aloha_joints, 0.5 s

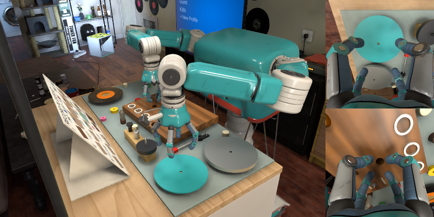R joints 104 41 -71 99 -77 93 -29, 439 -67 91, 1 0 -100, 35 -94 0, 34, tips 0 -24 123, 23 0 123, 0 24 123, -23 0 123. L joints 99 58 -68 72 -81 103 -9, 572 293 136, 1 0 -100, 71 -71 1, 76, tips 0 45 123, 45 0 123, 0 -45 123, -45 0 123. Torso joints 274. Base. Camera 883 797 584, -42 -76 -49, -86 52 -6
[1.728, 1.015, -1.191, 1.251, -1.419, 1.790, -0.152, 0.60, 0.000, 0.045, 0.123, 0.045, 0.000, 0.123, 0.000, -0.045, 0.123, -0.045, 0.000, 0.123, 1.807, 0.709, -1.232, 1.730, -1.351, 1.632, -0.513, 0.27, 0.000, -0.024, 0.123, 0.023, 0.000, 0.123, 0.000, 0.024, 0.123, -0.023, 0.000, 0.123, 0.274, 0.000, 0.000, 0.000]

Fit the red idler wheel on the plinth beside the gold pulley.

[1.729, 1.015, -1.191, 1.251, -1.420, 1.790, -0.152, 0.61, 0.000, 0.045, 0.123, 0.045, 0.000, 0.123, 0.000, -0.045, 0.123, -0.045, 0.000, 0.123, 1.657, 1.030, -1.177, 1.914, -1.371, 1.649, -0.989, 0.27, 0.000, -0.024, 0.123, 0.023, 0.000, 0.123, 0.000, 0.024, 0.123, -0.024, 0.000, 0.123, 0.273, 0.000, 0.000, 0.000]
